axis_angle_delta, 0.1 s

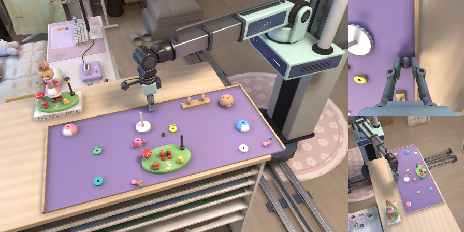R 753 188 872, 0 0 -100, -6 -100 0, 24. Base. Camera 879 1042 1669, -17 -68 -71, -96 29 -4

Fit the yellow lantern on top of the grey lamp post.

position: 0.1 0.3 3.6; rotation: 0.99 -0.17 0.00 4.5; gripper: 0.0
